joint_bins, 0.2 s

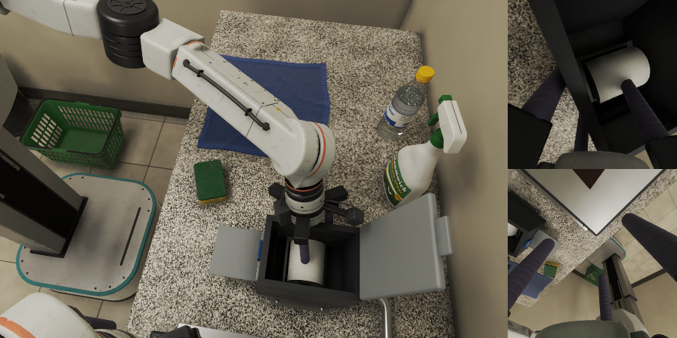R joints 157 15 -4 93 145 75 156, 608 -369 200, 0 0 -100, 0 -100 0, 116. L joints 84 -9 100 27 -70 -82 55, 819 -132 12, 20 -33 -92, -7 -94 32, 76. Torso joints 760. Camera 733 -330 677, -6 46 -88, 99 15 1

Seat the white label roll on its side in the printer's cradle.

128 128 128 128 128 128 128 255 128 128 128 129 128 128 129 190 128
